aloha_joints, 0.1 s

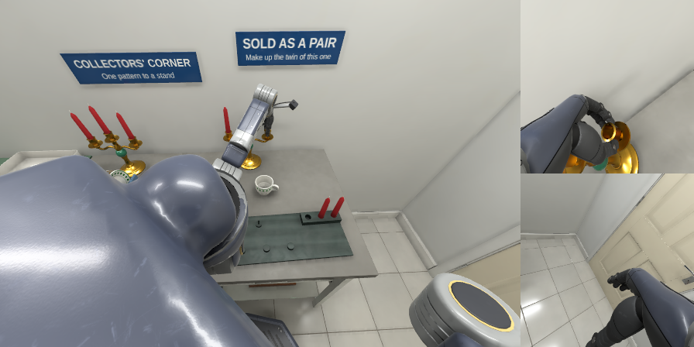R joints -26 72 86 123 -39 -103 -86, 398 -338 192, 0 0 -100, 100 0 0, 96, tips 15 -12 123, 21 106 124, 4 106 125, -13 107 122, -28 104 102. L joints 60 60 -32 60 15 -79 22, 518 642 185, -1 1 -100, -59 -81 0, 22, tips 16 -28 124, 24 -66 126, 7 -65 125, -9 -40 59, -21 -40 53. Torso joints 622. Base. Head 55 46. Camera 80 68 664, 39 57 -72, 82 -57 0
[1.041, 1.055, -0.562, 1.053, 0.266, -1.381, 0.392, 0.23, 0.016, -0.028, 0.124, 0.024, -0.066, 0.126, 0.007, -0.065, 0.125, -0.009, -0.040, 0.059, -0.021, -0.040, 0.053, -0.458, 1.261, 1.506, 2.151, -0.679, -1.800, -1.505, 1.00, 0.015, -0.012, 0.123, 0.021, 0.106, 0.124, 0.004, 0.106, 0.125, -0.013, 0.107, 0.122, -0.028, 0.104, 0.102, 0.622, 0.000, 0.000, 0.000, 0.963, 0.804]

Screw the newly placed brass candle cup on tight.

[1.112, 1.092, -0.535, 0.970, 0.607, -1.314, -0.153, 0.08, 0.016, -0.037, 0.122, 0.022, -0.058, 0.124, 0.006, -0.061, 0.123, -0.010, -0.041, 0.057, -0.021, -0.041, 0.052, -0.455, 1.262, 1.503, 2.150, -0.682, -1.802, -1.505, 1.00, 0.015, -0.012, 0.123, 0.021, 0.106, 0.124, 0.004, 0.106, 0.125, -0.013, 0.107, 0.122, -0.028, 0.104, 0.102, 0.621, 0.000, 0.000, 0.000, 0.962, 0.804]
